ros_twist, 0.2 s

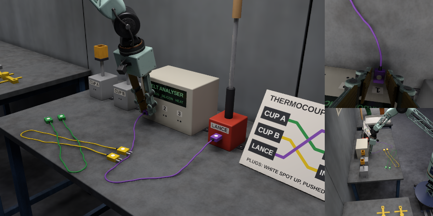R 536 -794 68, 21 -15 -97, 59 81 0, 35. Base. Camera -662 -993 585, 91 11 -39, 11 -99 0

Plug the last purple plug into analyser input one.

twist: {linear: {x: 0.000, y: 0.000, z: 0.000}, angular: {x: 0.00, y: 0.00, z: 0.00}}
gripper: {position: 0.038}
cmd_vel: {linear: {x: 0.000, y: 0.000}, angular: {z: 0.00}}
